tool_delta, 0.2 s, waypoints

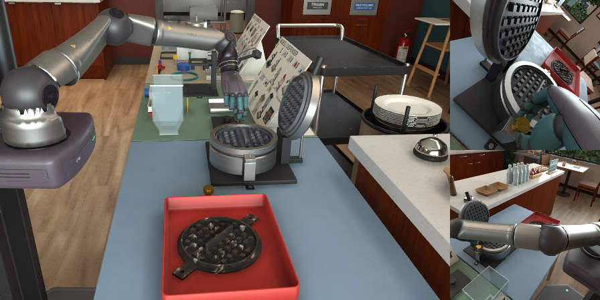R 53 470 1227, 0 100 1, 29 1 -96, 19, tips 12 28 124, 24 63 126, 6 63 126, -10 43 56, -22 42 51. Base. Camera 581, 1 44 90, 100 -2 0

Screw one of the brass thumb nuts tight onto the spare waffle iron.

R500500502499499539486t501501500i500499500m500499500r500500500l501499501 B500500500
